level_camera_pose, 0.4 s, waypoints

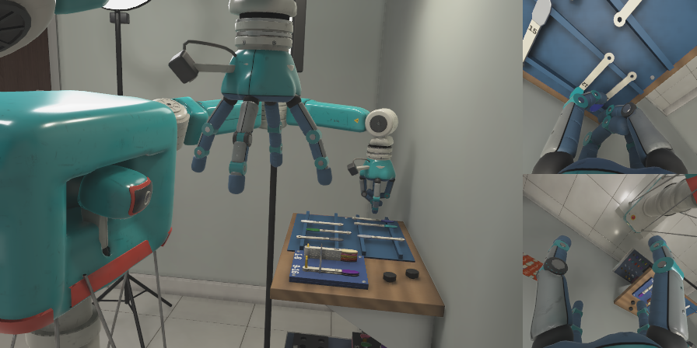R 1 98 484, 0 100 0, 29 0 96, 126, tips 0 -73 123, 72 0 123, 0 72 123, -72 0 123. L 297 310 1086, 1 100 0, -98 1 21, 0, tips 0 -12 106, 15 0 123, 0 16 78, -15 0 123. Base. Camera 355, 1 21 98, 100 -3 0
R500525371500600500529500596126t500500500i500500500m500500500r500500500 L574578521501600500402501521000t500500500i500500500m500500500r500500500 B500500500

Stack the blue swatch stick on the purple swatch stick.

L574579521501600500402501521000t500497497m500501501r499500500 B501500500
